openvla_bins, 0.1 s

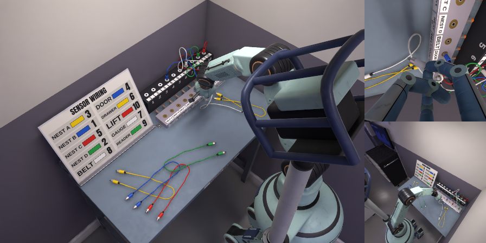R 103 -127 1496, 1 24 97, -28 -93 23, 15, tips 0 28 100, 8 5 144, -5 8 142. Base. Camera 1240, 0 -60 -80

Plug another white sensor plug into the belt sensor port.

134 136 128 109 126 115 24 128 128 128 128 128 128 128 128 128 128 128 128
